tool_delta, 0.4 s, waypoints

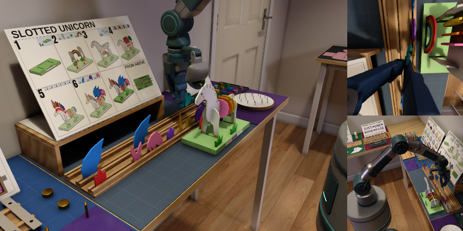R 20 355 906, 4 100 3, 57 1 -82, 3. Base. Camera 471, 0 41 91, 100 0 0

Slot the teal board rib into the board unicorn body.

R605534467495500573497 B500500499
